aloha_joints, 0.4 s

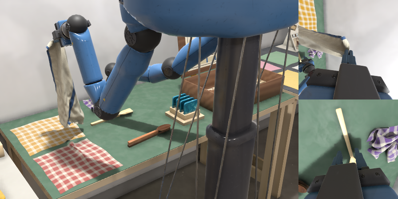R joints -25 41 45 -4 -78 -62, 632 31 854, 14 0 -99, 99 -3 14, 40. L joints 12 25 135 11 -97 86, 602 285 1271, 90 0 -43, 43 0 90, 2. Torso joints 727. Base. Camera -818 840 1678, 74 -53 -42, -59 -81 -1
[0.210, 0.445, 2.365, 0.187, -1.692, 1.502, 0.02, -0.443, 0.708, 0.777, -0.064, -1.364, -1.089, 0.43, 0.727, 0.000, 0.000, 0.000]

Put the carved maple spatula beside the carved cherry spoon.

[0.210, 0.444, 2.365, 0.187, -1.691, 1.502, 0.03, -0.424, 0.758, 0.618, -0.054, -1.251, -1.176, 0.34, 0.727, 0.000, 0.000, 0.000]
